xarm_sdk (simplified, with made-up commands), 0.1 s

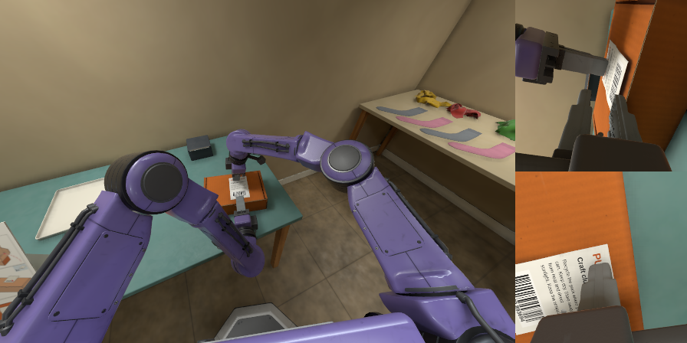R 622 23 89, 13 15 -98, 99 5 14, 0. L 487 11 103, 99 6 -13, -13 -1 -99, 21. Base. Camera 128 -10 637, 68 -8 -72, -12 -99 0
right.set_servo_cartesian([622.0, 23.1, 89.4, 171.9, -8.1, 94.0])
right.set_gripper_position(0)
left.set_servo_cartesian([487.1, 11.0, 102.5, -97.3, 0.1, -86.7])
left.set_gripper_position(193)
base.move(0.0, 0.0, 0.0)

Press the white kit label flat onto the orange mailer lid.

right.set_servo_cartesian([610.6, 23.4, 97.8, 172.1, -8.1, 94.0])
right.set_gripper_position(1)
left.set_servo_cartesian([478.4, 57.6, 132.0, -97.2, 0.1, -86.6])
left.set_gripper_position(274)
